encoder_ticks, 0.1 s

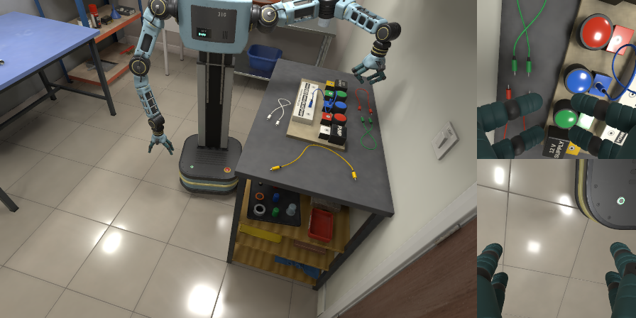R joints 19 30 -103 46 -136 18 149, 203 -291 449, 0 0 -100, 0 100 0, 112, tips 19 -66 131, 19 66 131, -19 66 131, -19 -66 131. L joints 41 113 -53 74 109 -86 55, 263 691 1049, 0 1 -100, -1 -100 -1, 24, tips 19 20 109, 19 -20 109, -19 -20 109, -19 20 109. Torso joints 715. Base. Camera 1349 114 1612, -70 4 -72, -4 100 9
2265,2384,882,2573,499,2258,3741,112,19,-66,131,19,66,131,-19,66,131,-19,-66,131,2518,3337,1444,2888,3287,1072,2678,24,19,20,109,19,-20,109,-19,-20,109,-19,20,109,715,0,0,2048

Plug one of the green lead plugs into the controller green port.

2265,2385,882,2573,498,2258,3742,112,19,-66,131,19,66,131,-19,66,131,-19,-66,131,2471,3197,1486,2704,3205,1103,2592,24,19,20,109,19,-20,109,-19,-20,109,-19,19,109,715,0,0,2048
